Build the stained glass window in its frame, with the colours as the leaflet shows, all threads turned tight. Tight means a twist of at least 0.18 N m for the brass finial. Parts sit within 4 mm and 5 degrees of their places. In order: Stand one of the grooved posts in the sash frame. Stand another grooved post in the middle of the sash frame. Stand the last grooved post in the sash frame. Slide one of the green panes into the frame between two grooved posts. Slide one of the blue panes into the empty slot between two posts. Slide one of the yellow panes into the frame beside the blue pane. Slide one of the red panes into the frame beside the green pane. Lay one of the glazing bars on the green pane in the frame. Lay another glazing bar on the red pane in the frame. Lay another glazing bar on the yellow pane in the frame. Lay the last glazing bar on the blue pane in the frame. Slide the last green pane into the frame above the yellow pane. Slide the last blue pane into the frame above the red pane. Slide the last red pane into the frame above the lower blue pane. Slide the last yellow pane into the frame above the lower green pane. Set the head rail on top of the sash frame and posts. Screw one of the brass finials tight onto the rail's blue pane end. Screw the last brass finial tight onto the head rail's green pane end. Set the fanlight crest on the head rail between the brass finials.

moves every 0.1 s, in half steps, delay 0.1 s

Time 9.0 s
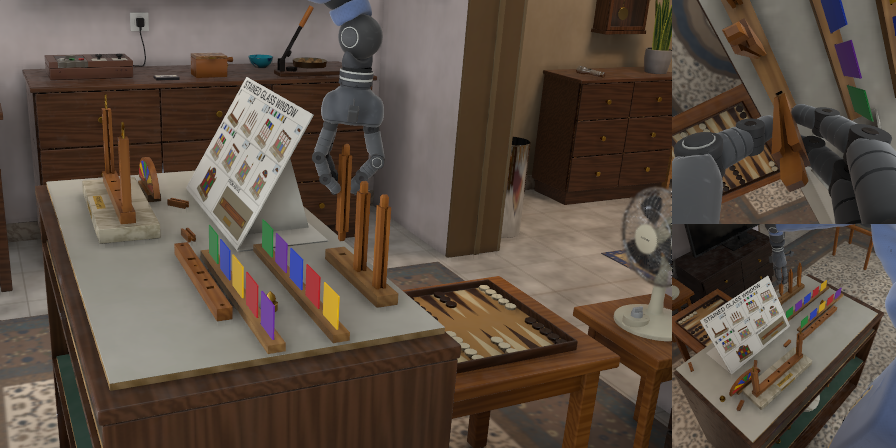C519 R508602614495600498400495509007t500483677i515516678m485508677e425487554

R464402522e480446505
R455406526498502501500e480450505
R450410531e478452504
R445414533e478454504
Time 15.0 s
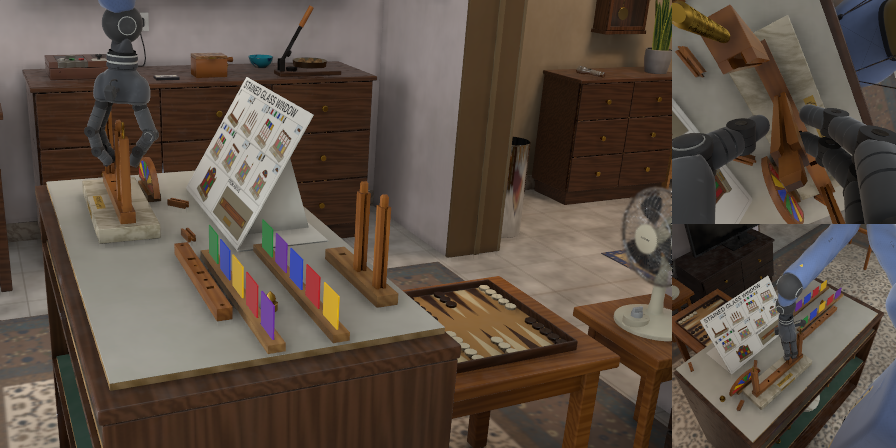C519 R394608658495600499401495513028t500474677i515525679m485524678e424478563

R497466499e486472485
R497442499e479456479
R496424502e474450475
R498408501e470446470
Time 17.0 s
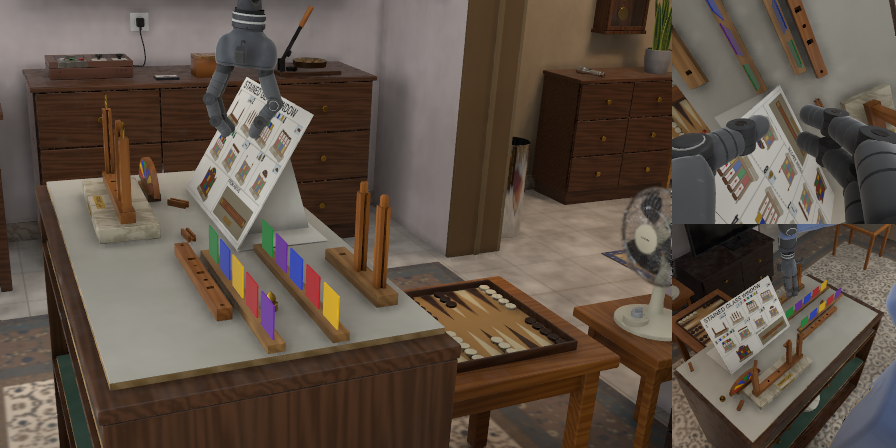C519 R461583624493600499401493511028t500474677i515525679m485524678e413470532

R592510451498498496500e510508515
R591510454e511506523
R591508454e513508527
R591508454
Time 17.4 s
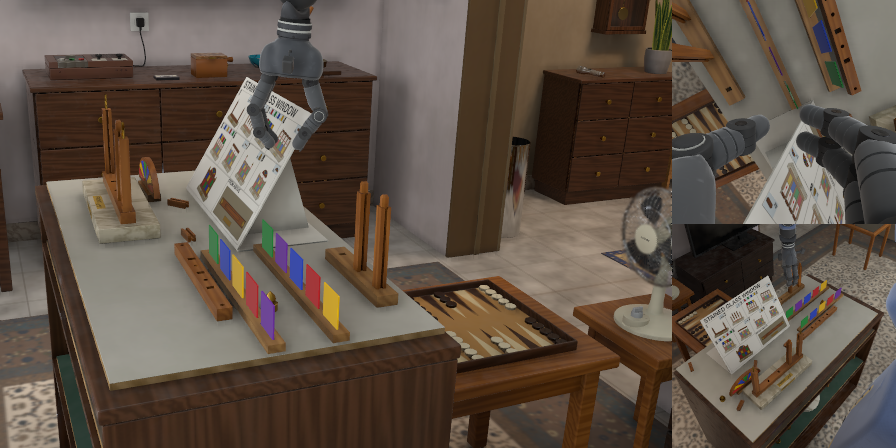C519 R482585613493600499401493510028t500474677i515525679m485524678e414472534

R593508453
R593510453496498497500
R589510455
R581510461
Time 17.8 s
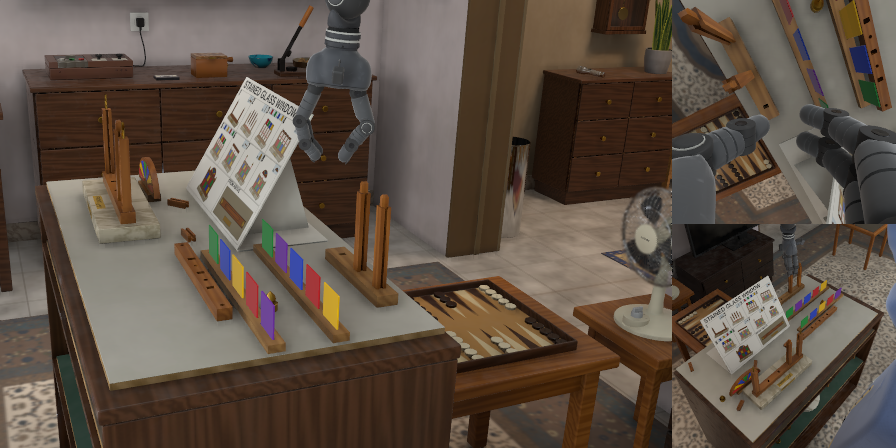C519 R503587602493600498401493509028t500474677i515525679m485524678e418475541

R566514466
R541518480
R516524492
R502516499
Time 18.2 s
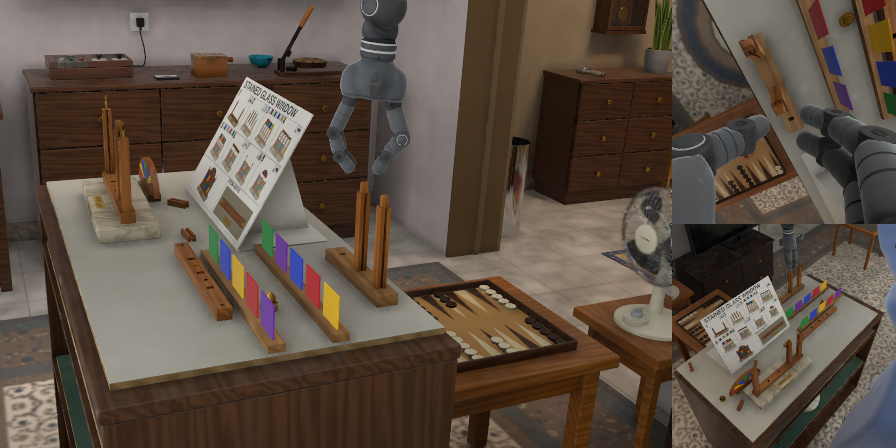C519 R516590596494600497401494509028t500474677i515525679m485524678e422480549

R498506501
hold
hold
R496516502
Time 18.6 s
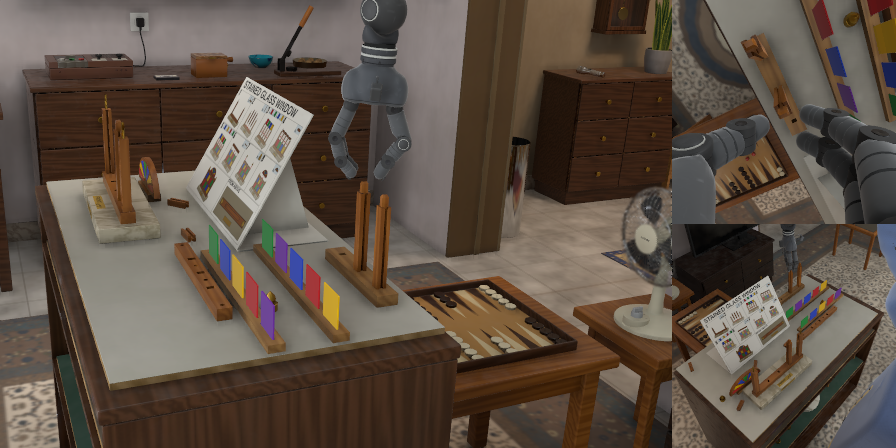C519 R516592595494600497401495509028t500474677i515525679m485524678e423481549

R496532502
R496544502e511524510
R498548501e511526508
R496550502e512530506
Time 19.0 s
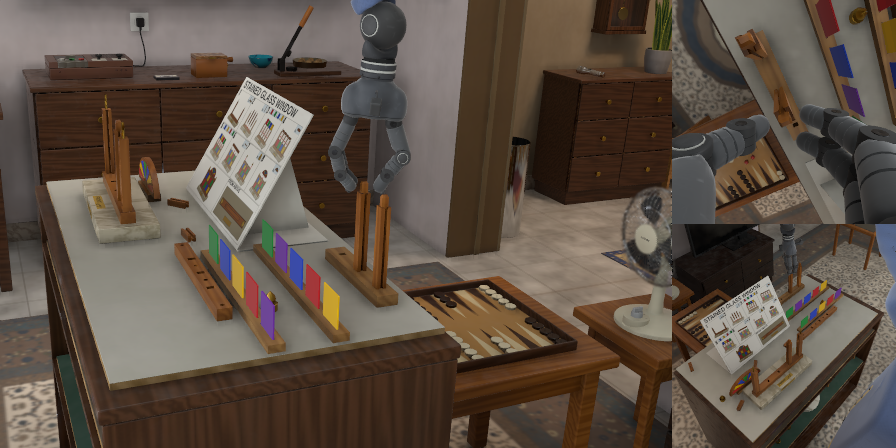C519 R516599596494600497401495509028t500474677i515525679m485524678e424484549

R496552502
R496550500e513544500
R497550499e513554496
R497544499
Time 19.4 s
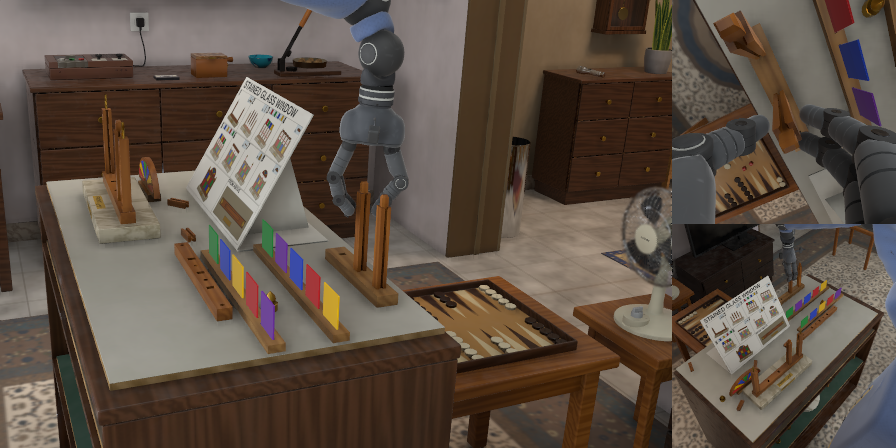C519 R516611596494600497401495509028t500474677i515525679m485524678e426490549

R496534500500498500500
R496516502
hold
hold
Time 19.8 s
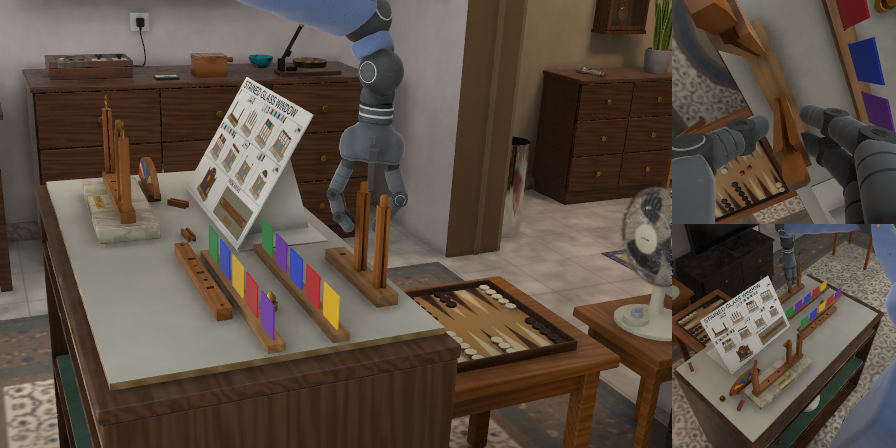C519 R516617596494600497400494508028t500474677i515525679m485524678e427496548

Rt500506500i500494500m500495500
hold
Rt500506500i500494500m500495500
Rt500506500i500494500m500495500
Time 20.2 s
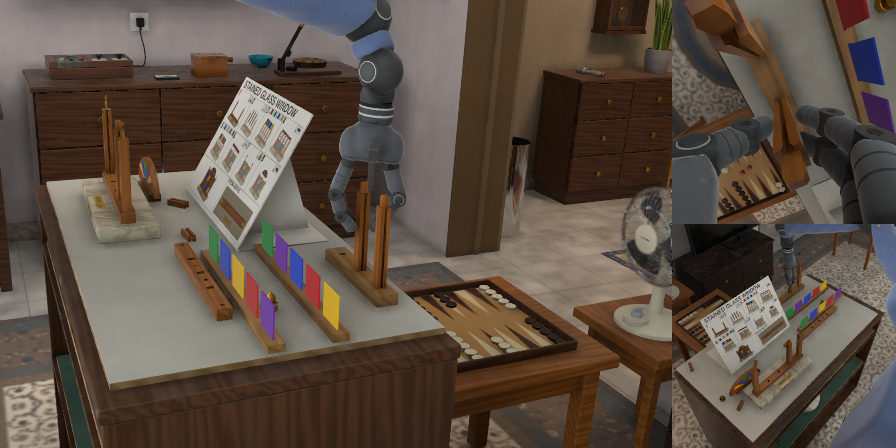C519 R516616595494600497400495508019t500479677i515520679m485520678e427496548

Rt500506500i500494500m500495500
Rt500506500i500494500m500495500
Rt500500499i500499499m500495500
Rm500495500
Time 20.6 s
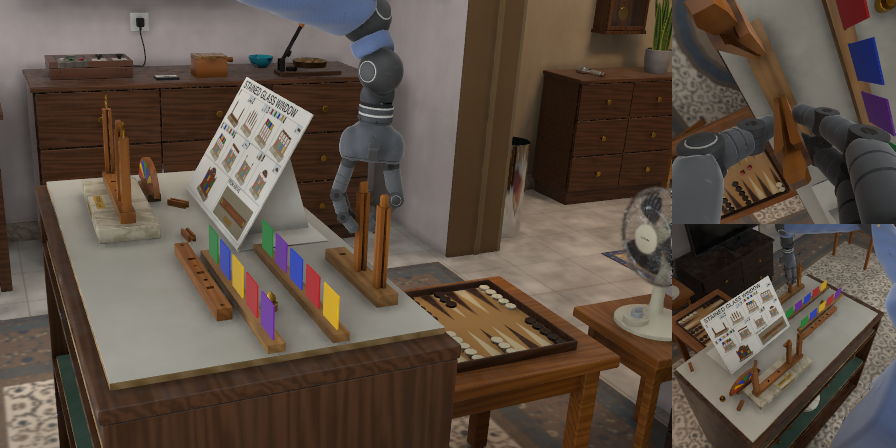C519 R516616596494600497400495508010t500483678i515517680m485515678e427496548

Rm500495500
Rm500495500
Rt500502499i500497499m500499499
Rt500504499i500496499m500499499
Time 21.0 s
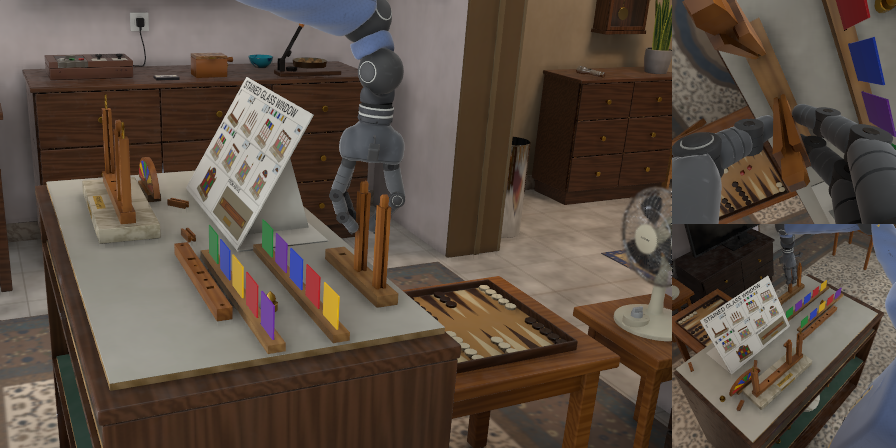C519 R516616595494600497400495508009t500482677i515517678m485509678e427496548

hold
hold
R496484502i500496499
R495464503t500503499
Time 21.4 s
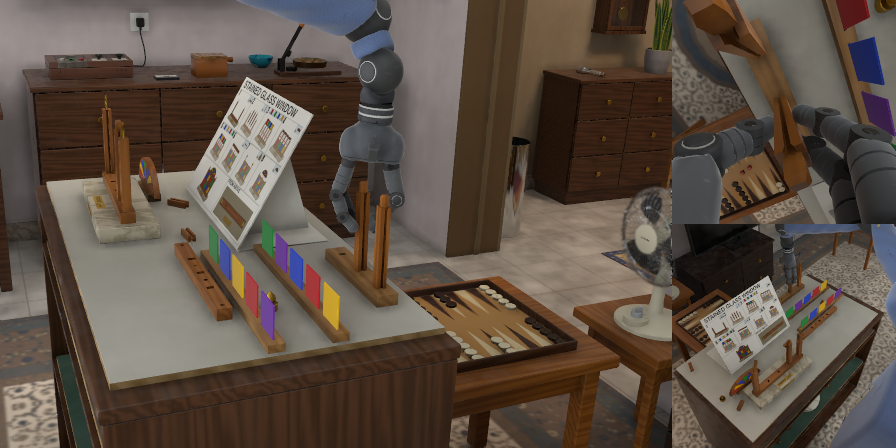C519 R516616595494600497400495508008t500483676i515517679m485509677e427496548

R484444508
R468434517
R443440534
R421454547500502500500
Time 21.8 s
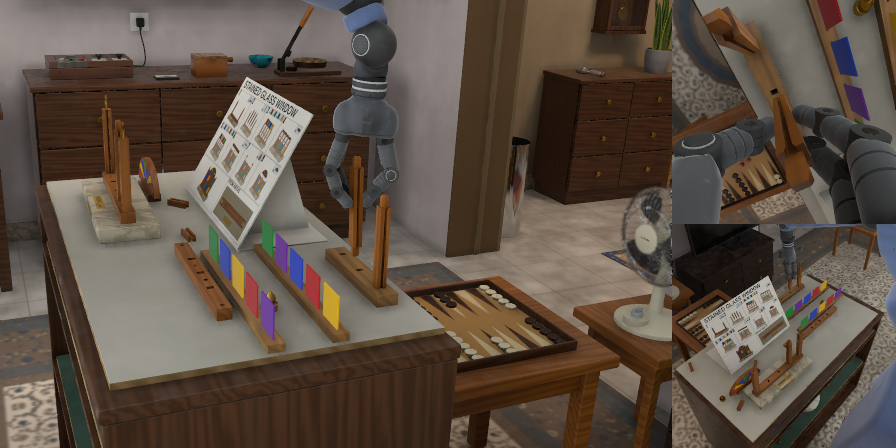C519 R512604598495600497400495508007t500483676i515517679m485509677e425490545

R411460554
R409460555e484470481
R411462554e485470487
R410462557501500502500e486474489
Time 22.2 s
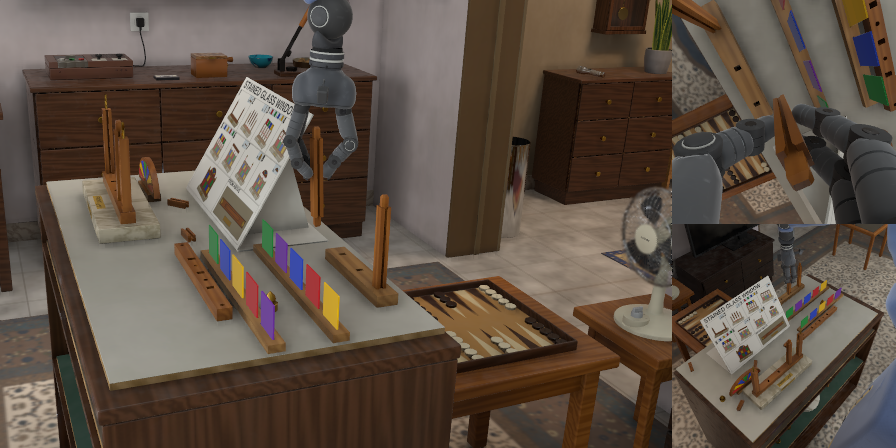C519 R493595609496600497401496509007t500483676i515517679m485509677e420482538

R410460557501502502500
R412460556501502502500e486464502
R411460554e481448511
R409460555501500502500e484456512
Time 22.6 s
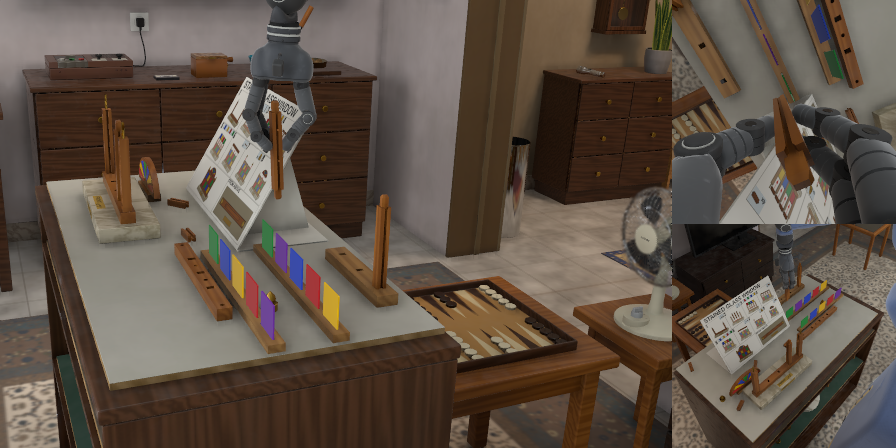C519 R474586621496600498401497510007t500483676i515517679m485509677e416475535

R408460558e489470510
R409462555501502502500e492476511
R411462554e489470514
R412462556e479448526
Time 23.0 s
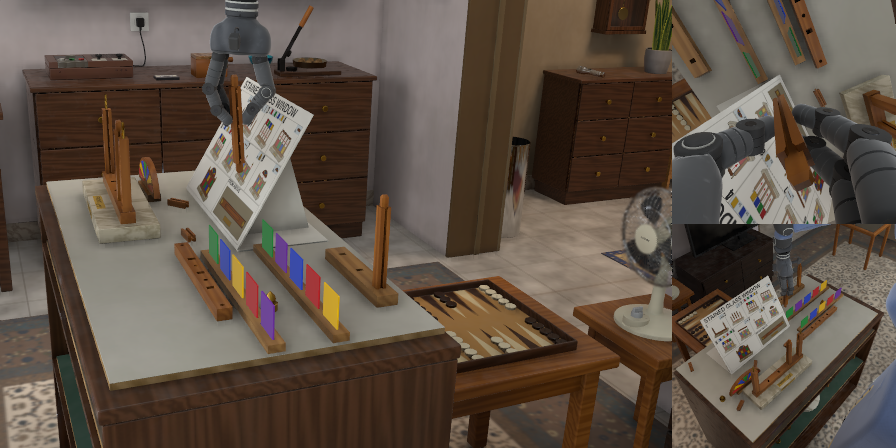C519 R454578633497600498401497511007t500483676i515517679m485509677e413467537

R410460557501500502500e477446531
R408458558e484460526
R410460557501502502500e489472523
R412462556e491474527
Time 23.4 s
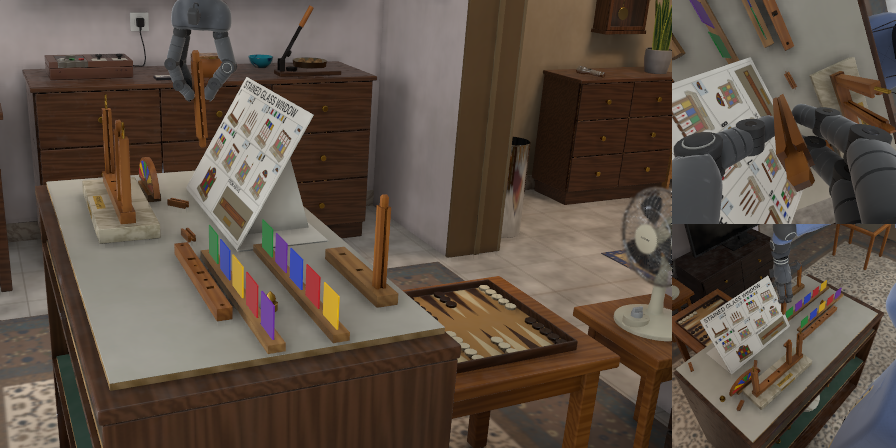C519 R435569645497600498401497511007t500483676i515517679m485509677e408456543

R410466557e492476530
R406472559501500502500i500495498e492476535
R404482559
R404494559501502502500
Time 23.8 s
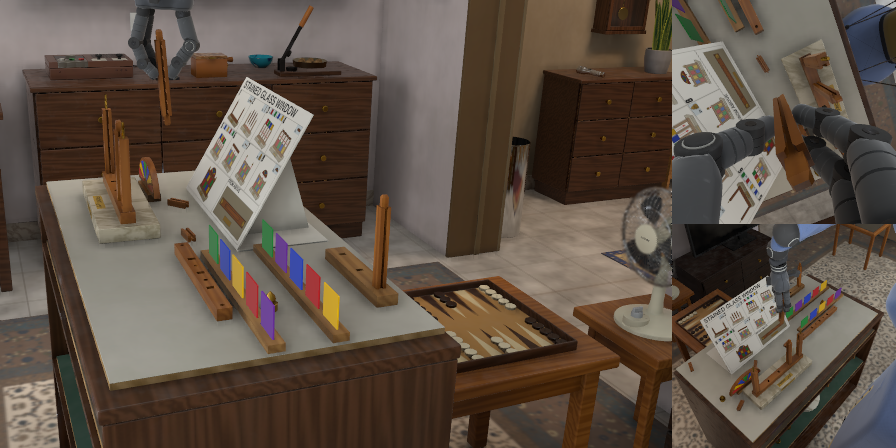C519 R416562656497600498401498512007t500483676i515517679m485509677e406450550

R408516558
R413538555e514506557
R426564549501500502500
R440584538
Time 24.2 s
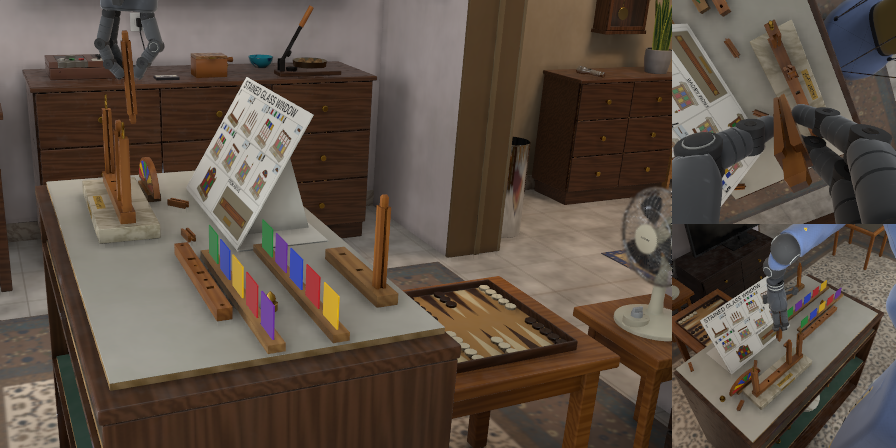C519 R397567668497600498401498513007t500483676i515517678m485509677e408449562

R458600527503502501500e536552547
R471604518e535554541
R483598510e540568527
R489586505e538574519
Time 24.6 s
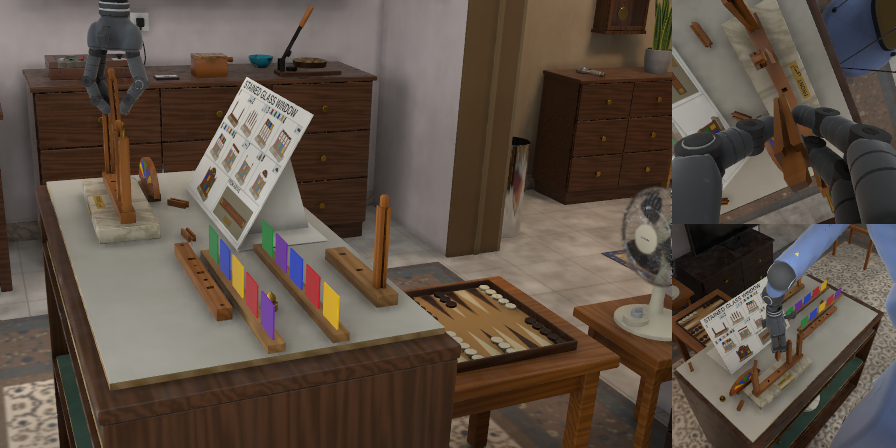C519 R389588673497600499401497514007t500483676i515517678m485509677e415458575

R495564503e528556511
R496542502
R496520502
R496506502
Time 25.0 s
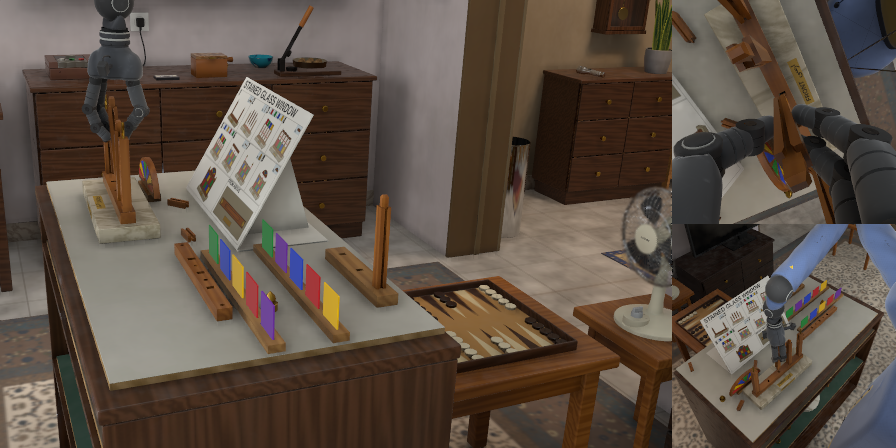C519 R388600673497600499401497514007t500483676i515517678m485509677e421470579

hold
hold
R498504501498500501500
R498506501497500504500
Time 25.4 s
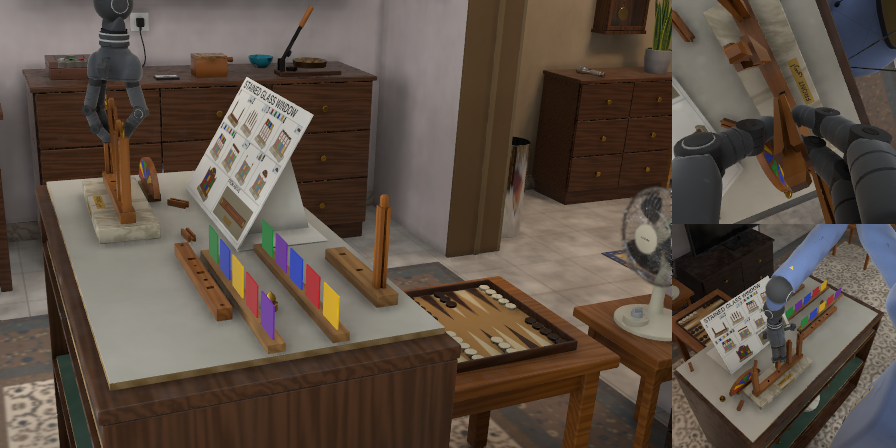C519 R388600673497600499401497514007t500483676i515517678m485509677e421470579

R499508503498500505500
R500508500498498505500
R500506500
R498504501501500502500
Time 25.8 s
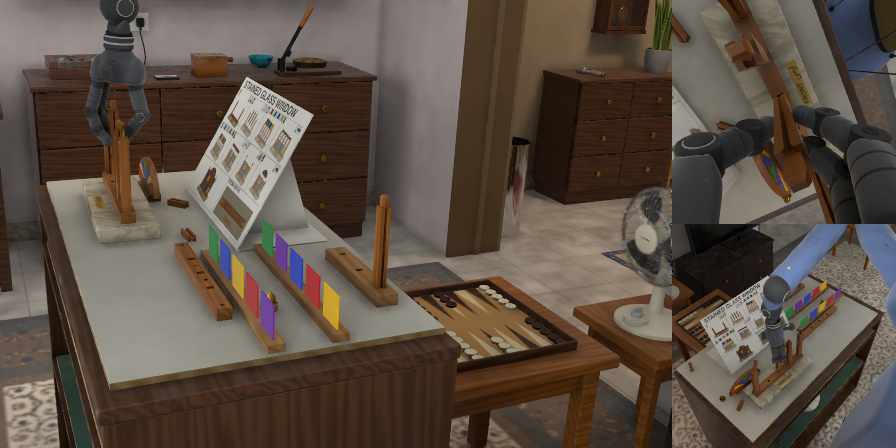C519 R388602673493600498401494513007t500483676i515517678m485509677e422472579

R496506502
R498508501
R498510501
R496512502
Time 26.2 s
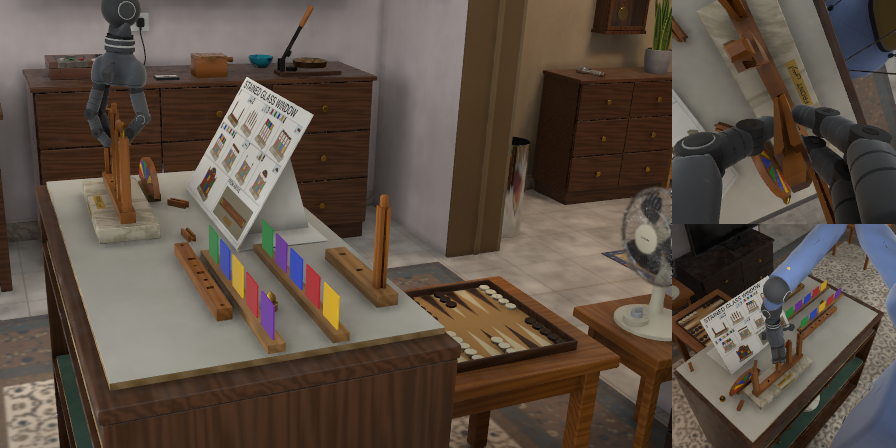C519 R389603673492600498401493513007t500483676i515517678m485509677e423473579

R496516502
R498520501
R497520499
R497520499
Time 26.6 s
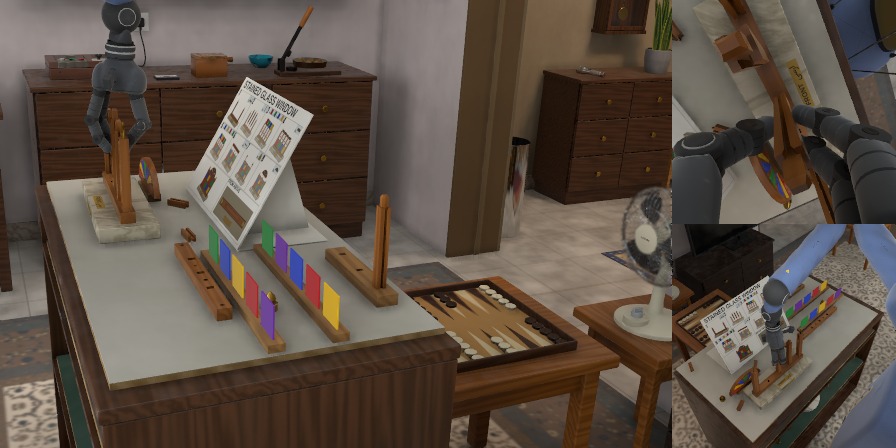C519 R388606673492600498401493513007t500483676i515517678m485509677e424476580

R496512502
hold
hold
R498502501
hold
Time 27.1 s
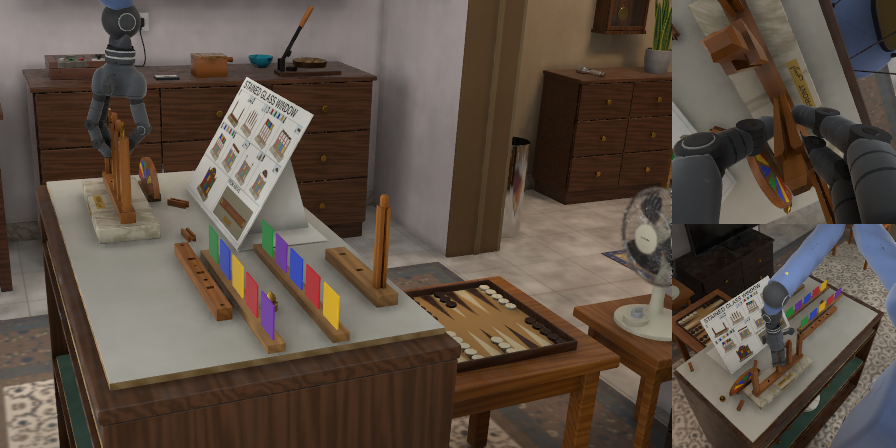C519 R388608673493600498401493513007t500483676i515517678m485509677e424478580

hold
Rt500501500i500498500
Rt500501500i500499500
Rt500498500i500501500m500502500
Rt500497500i500503500m500503500
Rt500496500i500504500m500505500
Rt500492500i500508500m500513501
Rt500494500i500505500m500512501
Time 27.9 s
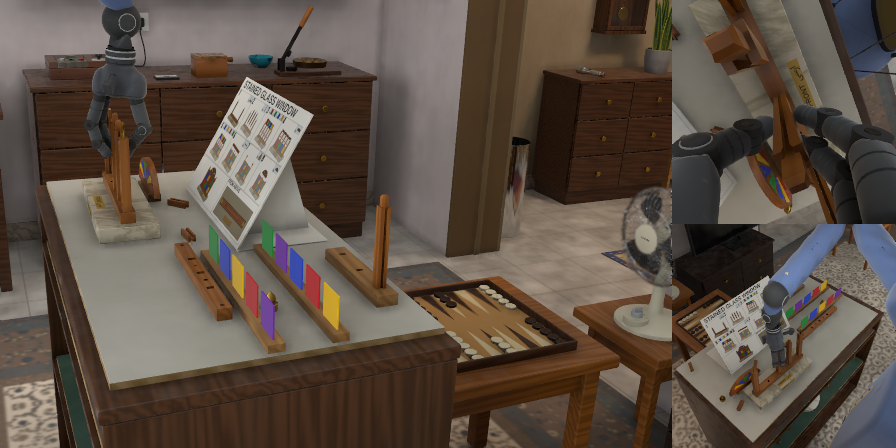C519 R388608673492600498401493513013t500480677i515520679m485512677e424478580

hold
Ri500501499m500504500
Rm500502500
hold
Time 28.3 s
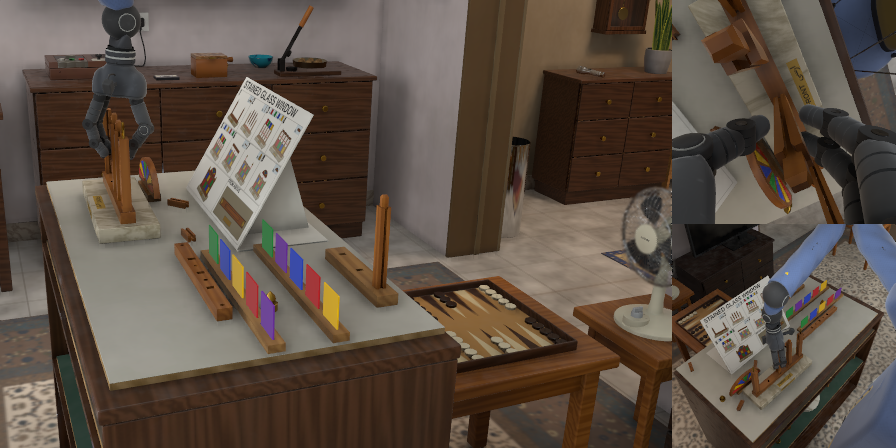C519 R388608673493600498401493513028t500474677i515525678m485524678e424478580

hold
R496484502
R496464502e486470489
R498442501e480456481
R497422499e475448476
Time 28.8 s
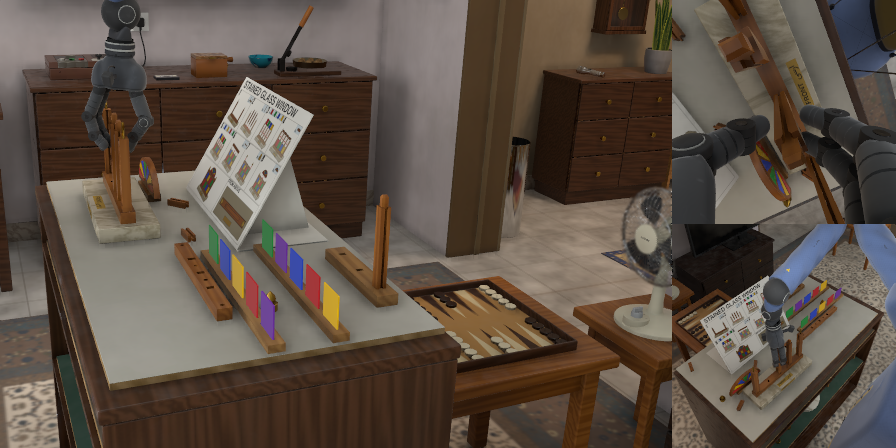C519 R388603673493600498401493513028t500474677i515525678m485524678e423475579

R499404498e471442467
R506402495e468442462
R533424475e474458446
R561452457498500501500e483478433
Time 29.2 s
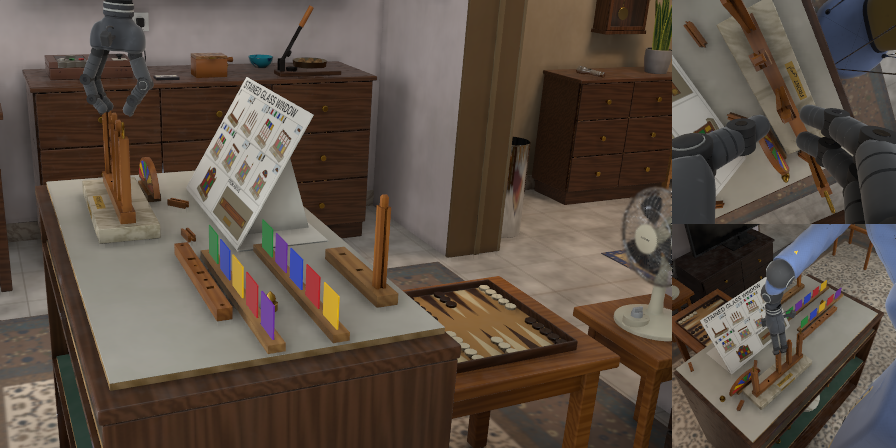C519 R390583672493600499401493513028t500474677i515525678m485524678e417462573

R580482444e489498427
R586502439e495508429
R585508437e496512436
R586508439e495512440
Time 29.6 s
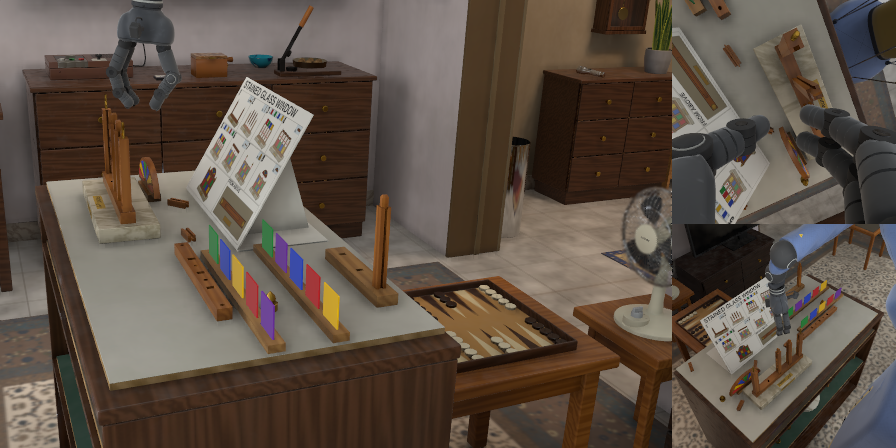C519 R408579659492600498401492513028t500474677i515525678m485524678e415461557

R583508438498498496500e494512445
R584506439e494510450
R586506439e494510454
R587508436e493512459
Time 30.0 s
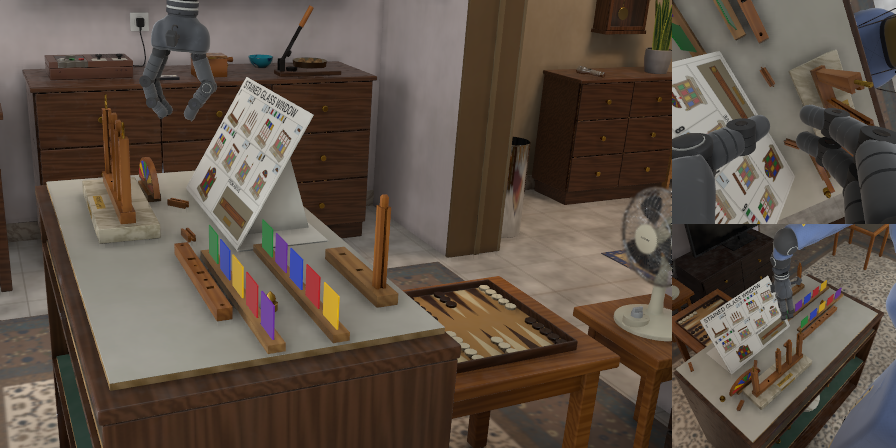C519 R428581646492600498401493512028t500474677i515525678m485524678e414464545

R586508439e494512465
R586508439e494510470
R586508439e497510475
R585508437499498498500e499510479
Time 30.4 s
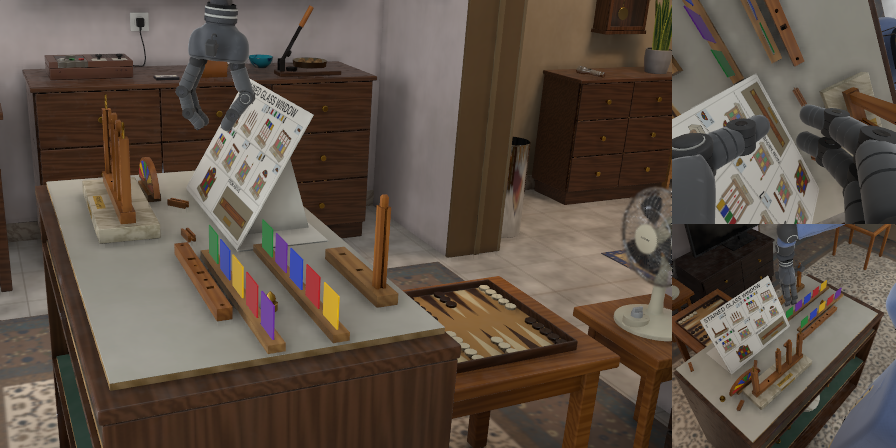C519 R448582631492600498401493512028t500474677i515525678m485524678e412467536

R586508439
R586508439
R586508439498500496500
R586508439e504508503
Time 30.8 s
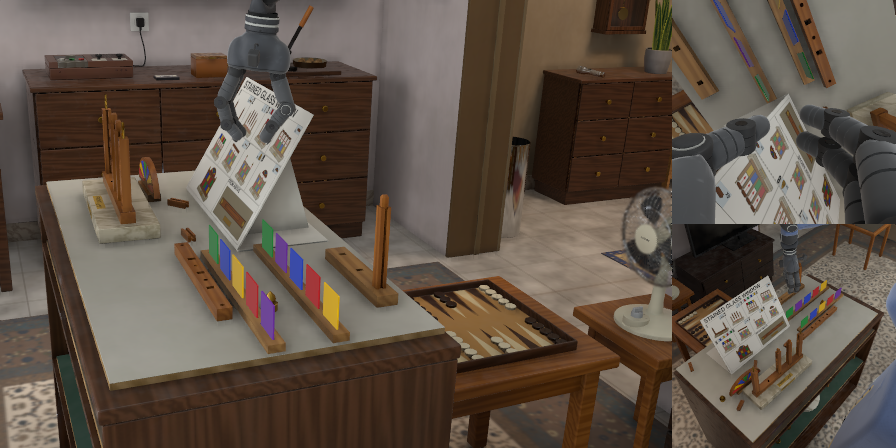C519 R467584617492600498401492511028t500474677i515525678m485524678e412469531

R586506439e504504509
R586506439498498496500
R586506439
R588508438
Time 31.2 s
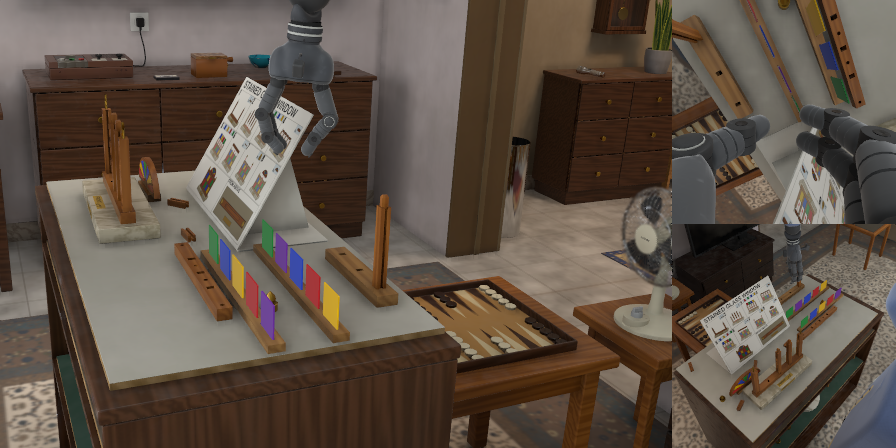C519 R487585603493600498401493510028t500474677i515525678m485524678e413471532

R588508438
R586508439e521514539
R587506440
R585506441
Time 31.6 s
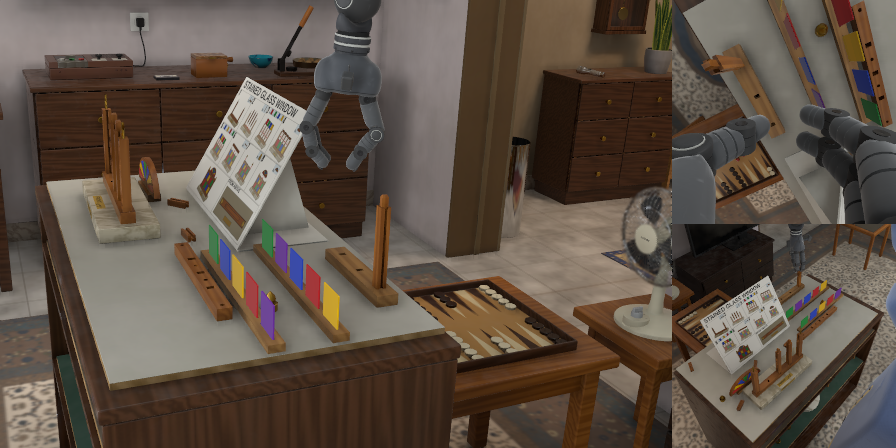C519 R507587589493600498401493510028t500474677i515525678m485524678e417475537

R576508446
R562510454
R541518474498498496500
R517524490
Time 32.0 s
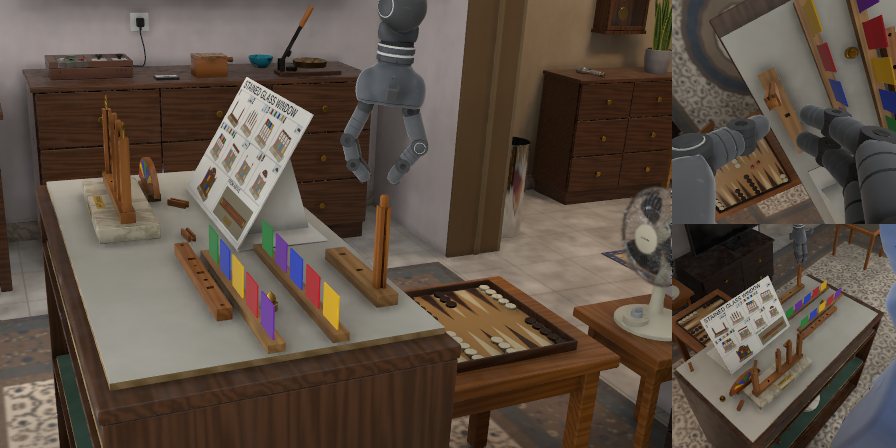C519 R523589578493600498401493510028t500474677i515525678m485524678e422480546

R502516499
R498504501
hold
hold
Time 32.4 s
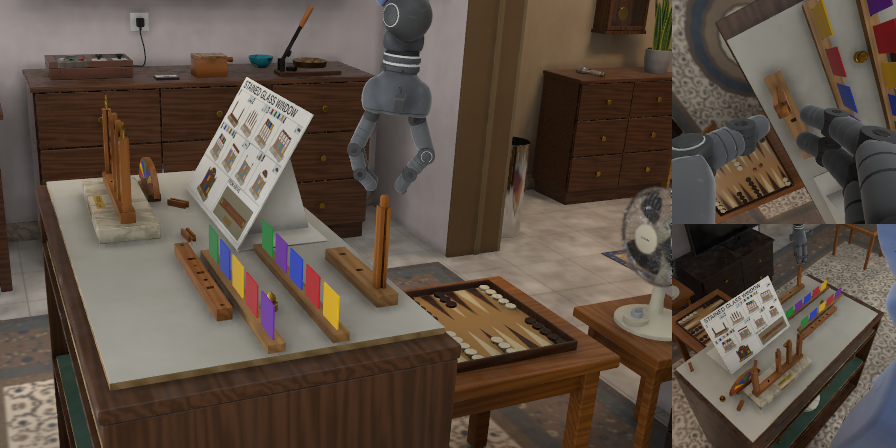C519 R524591577494600497401494509028t500474677i515525678m485524678e423483547

R496516502
R496532502
R497544499
R497550499
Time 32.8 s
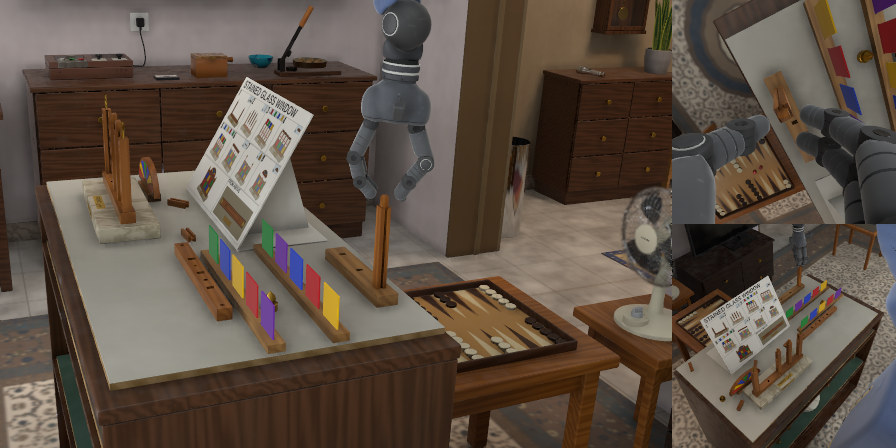C519 R524596577494600497401494509028t500474677i515525678m485524678e424485547

R496552500e513546498
R496550502499498498500e513546498
R496552500
R496548502
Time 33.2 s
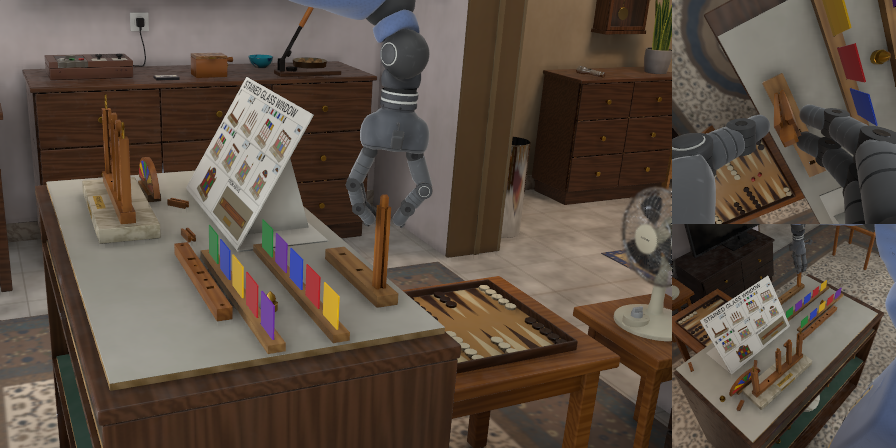C519 R524608577494600497401495509028t500474677i515525678m485524678e425492545

R496542502
R498532501
R496518500e506526504
Re506522504
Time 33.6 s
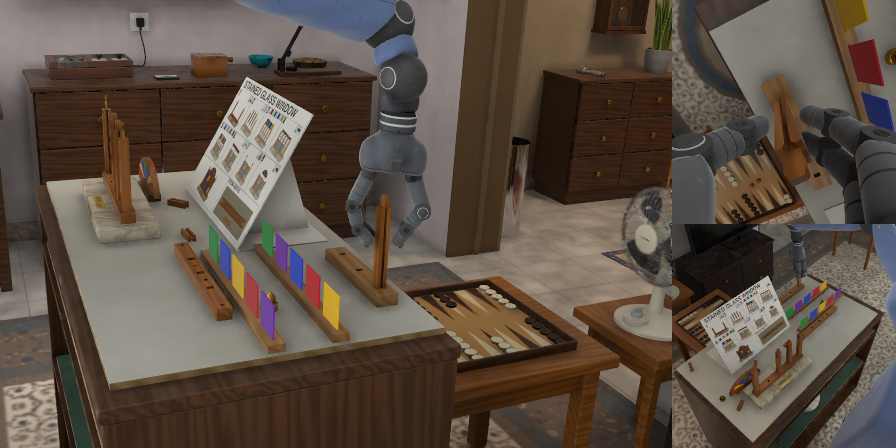C519 R524616577494600497401495508028t500474677i515525678m485524678e427498545

hold
Rt500505500i500497500m500495500
Ri500496500m500494500
Rt500505500i500496500m500494500
